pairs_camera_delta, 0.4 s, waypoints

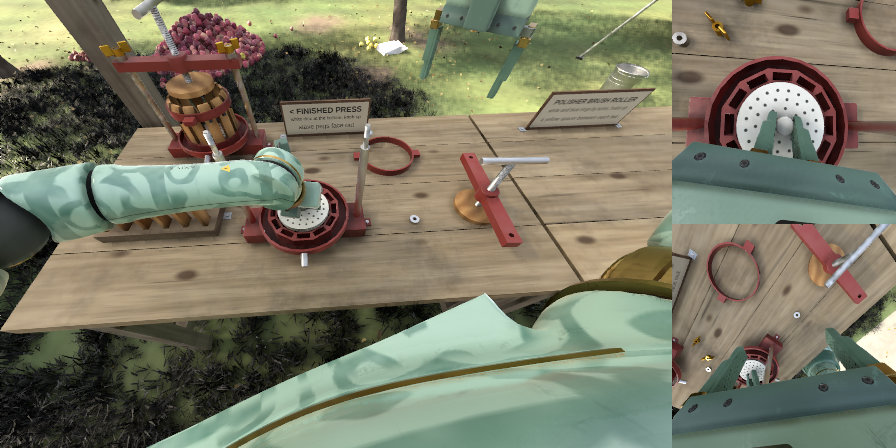R 215 -254 401, 0 56 83, 83 47 -32, 110. L -80 -52 549, 6 7 100, 99 9 -6, 21. Base. Head -21 56. Camera 1330, 0 -55 -83

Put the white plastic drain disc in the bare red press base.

R: position x=+0 y=+0 z=-1 | L: position x=+0 y=+6 z=+8 rotation rx=+0.1 ry=-0.1 rz=-0.5 grip=-21
